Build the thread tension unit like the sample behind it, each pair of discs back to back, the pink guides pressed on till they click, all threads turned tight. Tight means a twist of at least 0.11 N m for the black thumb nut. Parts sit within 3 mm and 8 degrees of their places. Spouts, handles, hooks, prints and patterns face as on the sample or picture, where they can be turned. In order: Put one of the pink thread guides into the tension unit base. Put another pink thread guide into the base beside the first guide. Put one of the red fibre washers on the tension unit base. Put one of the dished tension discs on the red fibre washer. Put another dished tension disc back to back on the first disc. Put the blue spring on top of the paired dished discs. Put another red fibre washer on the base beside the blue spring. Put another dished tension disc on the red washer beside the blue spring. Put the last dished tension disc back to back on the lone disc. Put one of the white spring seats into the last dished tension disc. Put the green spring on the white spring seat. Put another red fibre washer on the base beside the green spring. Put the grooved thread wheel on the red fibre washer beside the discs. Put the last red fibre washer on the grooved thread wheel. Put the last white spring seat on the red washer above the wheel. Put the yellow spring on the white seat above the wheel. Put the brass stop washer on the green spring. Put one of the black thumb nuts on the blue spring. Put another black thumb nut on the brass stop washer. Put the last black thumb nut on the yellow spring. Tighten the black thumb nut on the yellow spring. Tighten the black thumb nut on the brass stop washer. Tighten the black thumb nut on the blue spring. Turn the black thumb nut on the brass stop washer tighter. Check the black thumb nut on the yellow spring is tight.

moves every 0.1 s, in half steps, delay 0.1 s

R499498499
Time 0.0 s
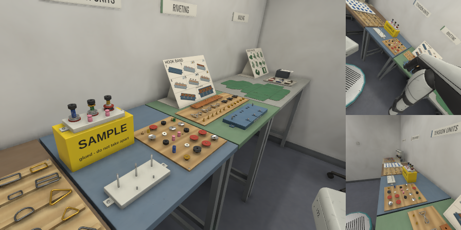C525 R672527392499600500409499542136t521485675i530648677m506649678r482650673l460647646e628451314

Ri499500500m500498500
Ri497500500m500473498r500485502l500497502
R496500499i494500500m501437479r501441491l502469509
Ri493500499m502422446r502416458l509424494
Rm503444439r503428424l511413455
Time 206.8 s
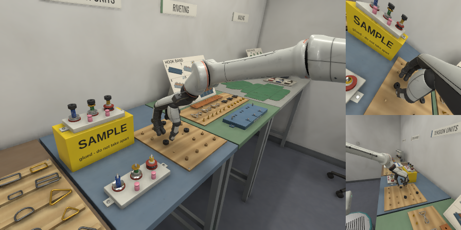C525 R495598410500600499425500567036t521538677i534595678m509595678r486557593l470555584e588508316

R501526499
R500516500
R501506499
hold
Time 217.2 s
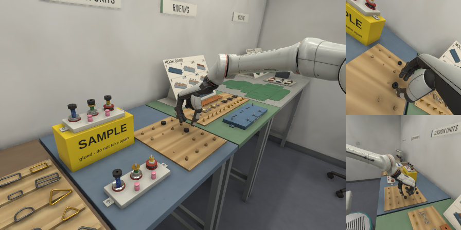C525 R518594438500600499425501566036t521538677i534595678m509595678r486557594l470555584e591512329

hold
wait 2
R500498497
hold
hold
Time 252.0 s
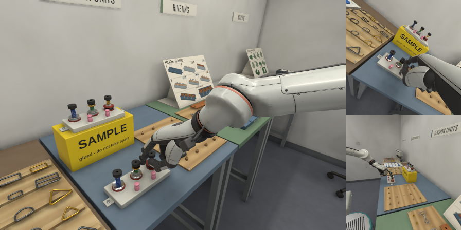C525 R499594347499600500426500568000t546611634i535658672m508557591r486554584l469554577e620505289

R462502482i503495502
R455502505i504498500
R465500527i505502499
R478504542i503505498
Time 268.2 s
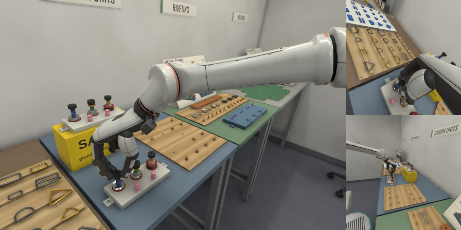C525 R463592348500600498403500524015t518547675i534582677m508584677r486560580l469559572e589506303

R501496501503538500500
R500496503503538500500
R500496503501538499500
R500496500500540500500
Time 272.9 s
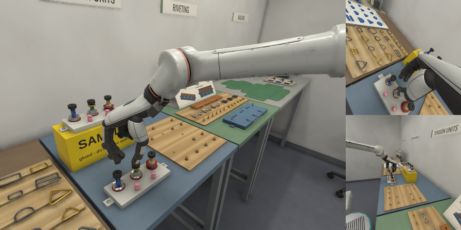C525 R470584355501600500402501517028t522542676i533591678m509591677r486557594l469556583e591506304

R513500512499444501500l501499501
R514502515497444500500
R514504515497444500500
R513506512497448500500
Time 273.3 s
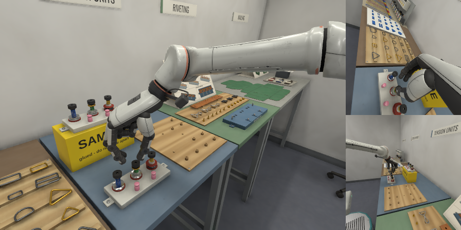C525 R472585358500600501403500476028t522542676i533591678m509591677r486557594l470555585e585508311

R512508511497456500500
R507512507497468497500
R506514503497478497500
R503518500499488499500
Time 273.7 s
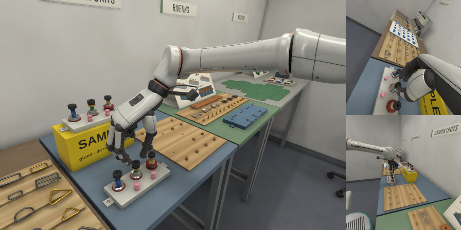C525 R474587360500600500415500448028t522542676i533591678m509591677r486557594l470555585e579511318

R501522499
R501520499
R501512499
hold
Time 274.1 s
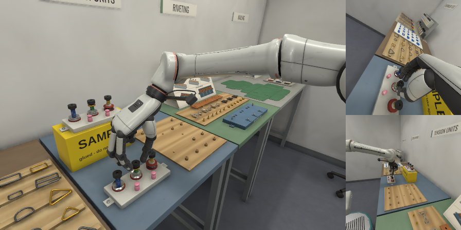C525 R474591360500600500416500445028t522542676i533591678m509591677r486557594l470555585e578512319

hold
hold
Rt500503500i500497500m500496500
Rt500504500i500496500
Ri500496500m500496500
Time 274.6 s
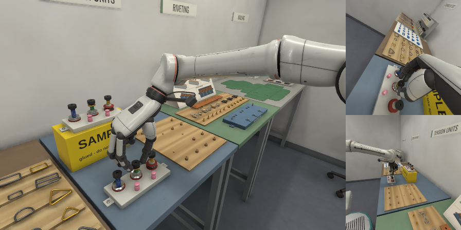C525 R474592360500600500416500445024t522544676i533588678m509589678r486557594l470555585e578512319

Rt499499500i500496500m500496500
Ri500496500m500496500
Ri500496500m500496500
R503498500i501500500m499500500
Rt501510498i499497499m499497499r500500499l500501499
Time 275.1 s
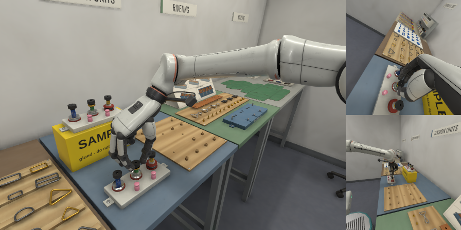C525 R474592360500600500416500445021t521543676i534585678m509585678r486557594l470555585e578512318

Rt502521494i498492497m499492496r500500496l500501497
Rt503529490i497486495m500487494l501501496
R501496499500504500500t502522493i498489496m500490495r500500496l501501496
R501496499500514500500t501518495m500491497r500500496l501501496
R501496499500524500500m499491496r500500496
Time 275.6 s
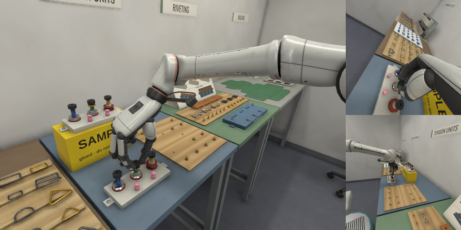C525 R474592360501600499415500448016t522547676i533584678m509584677r486557589l470557580e579511318

R501496499501530501500i499491497r500501496l500501497
R500496500501532501500t502521493i498489496m499489495r500501496l500501497
R501496501501534501500t503524492i498488496m500488495r500501496l500501497
R501496501501532501500t504527491i497487496m500487495r499501496l500501497
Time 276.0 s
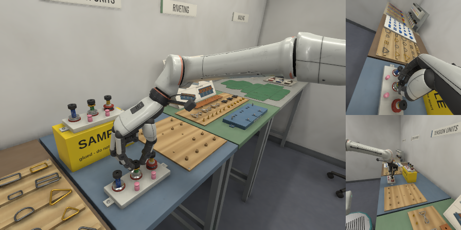C525 R474592360501600499405500468016t521546676i534583677m508583677r486558584l470558576e584508313

R500496500501532501500r499501497l500501497
R501496499501534501500m499487494r499502498
R501496499501536501500r500502498
R501498501501536501500
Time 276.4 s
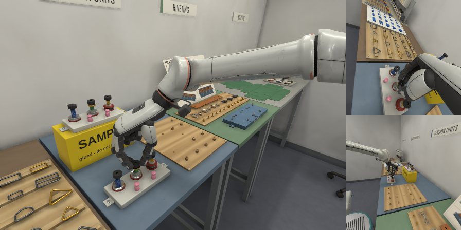C525 R474592360500600499400500494015t521546676i533583678m508583677r486559581l469559573e589506308

R501498501500536500500
R500496500501536499500
R500496500503536500500
R503496500501538501500
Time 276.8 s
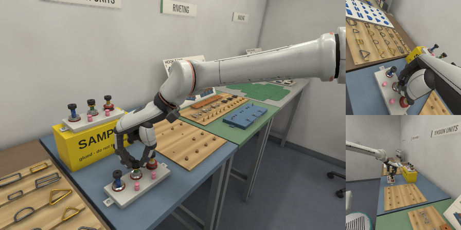C525 R474592360501600499402501522015t521546676i533582678m508583677r486560580l469559572e593505304

R503498500501538501500
R501498501501538499500
R500496500501538499500
R501496501500538500500
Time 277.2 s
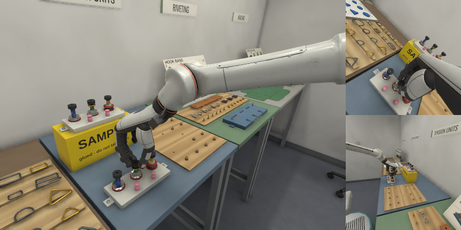C525 R474592360500600499411500545015t520546676i533582678m508583677r486560580l469559572e594505302

R501498501500538500500
R501498501501538499500t505526491i498489495m500488494r499501499
R503496500501538499500t505520494i498492497m500491496r499502499l500501499
R503498500501536499500
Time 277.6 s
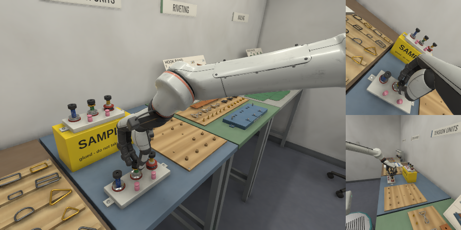C525 R474592360500600499430501571015t519547676i534582677m509584677r486560580l469559572e593505301

R501498501501536499500t505518494i498492497
R501496501500536500500t506518494
R501496501500536500500
R503498500501536499500t507521494l501499501
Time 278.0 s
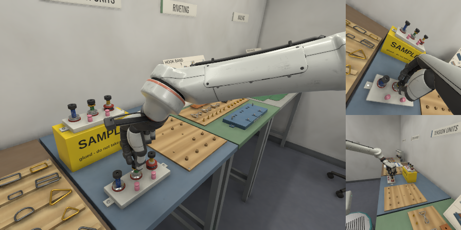C525 R474592360500600499451501587016t518546676i533582677m509584678r485562579l469560572e590506301

R503496500501534499500
R503498500500532500500t507519495
R501498501499532499500t507520494m499489495
R501498501500532497500t508523493i498490497m499488495
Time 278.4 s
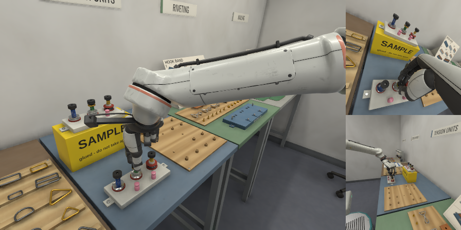C525 R474592360499600500475500597016t518546676i533582677m509584678r485562579l469559572e584507301

R503498500500530497500t509526491i498489496m499487494
R503498500500524500500t510528491m500486494
R501498501500512500500i498488496
hold
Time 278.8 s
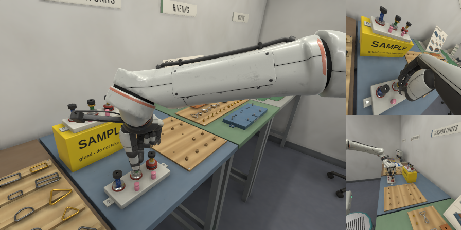C525 R474592360500600500495500600015t517547676i534582677m509584678r485562579l469559572e579508302

hold
R501498501500514500500
R501498501500528500500t512527490m499486493
R500498500499536499500
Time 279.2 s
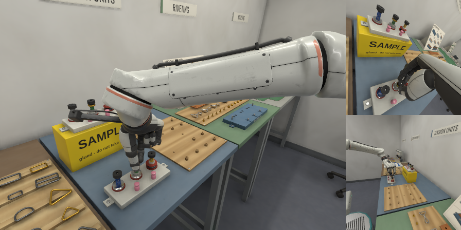C525 R474592360500600500502500600014t517547676i535581677m509584678r485562579l469559572e577509302

R500498500499536499500
R501498501500534500500
R501498501500532500500
R501498501499520499500t514527490i496488495
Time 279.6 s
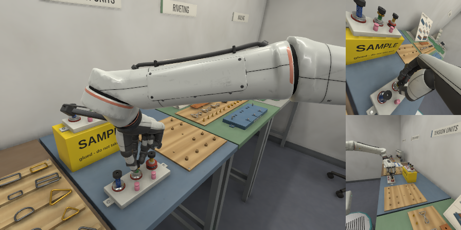C525 R474592360500600500528500596014t517547676i535582678m509584677r485562579l469559572e569513304

hold
R501498501
hold
R501496501500504500500
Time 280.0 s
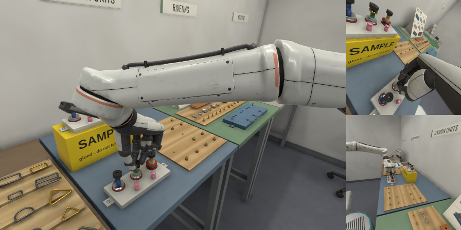C525 R474592360501600500533500594014t518547675i534582677m509584677r485562579l469559572e568513304

R501496501500514500500t515527490
R501498501500526500500
R501498501499534501500
R503498500497538500500t507526490
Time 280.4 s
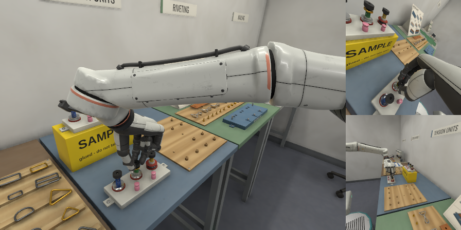C525 R473592360500600500545500589013t527548675i534581677m509584677r485562579l469559572e563516305

R504498498499536499500t498521493m499484493
R505498497499532499500t494520493i498489496m499482492
R505498494499520499500t490516495i498491497m499485494
hold
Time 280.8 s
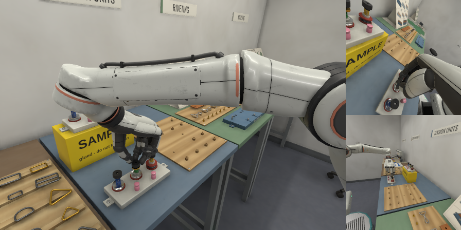C525 R473591361500600500566500575000t536561671i533577676m509583677r485562579l469559572e556521308

Rt490514495i498491497m499485494
Ri498490496m500484493
Rt494513495
Rt493505498i499495498m500490495r500499502l501499502
Rt490491503i500505501m499500498r500497508l501498505
Rt489481504i501512501m499507499r500498509l502496509
